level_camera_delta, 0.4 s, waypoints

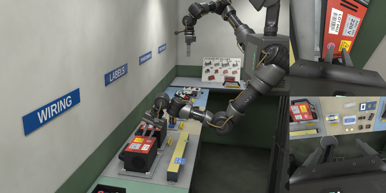R 287 253 1857, 0 100 0, 14 0 99, 110. L 8 610 1351, -36 93 10, -89 -37 25, 25. Base. Camera 1612, 0 28 96, 100 1 0

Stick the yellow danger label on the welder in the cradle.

R500500500 L535482491510500535562 B500500500
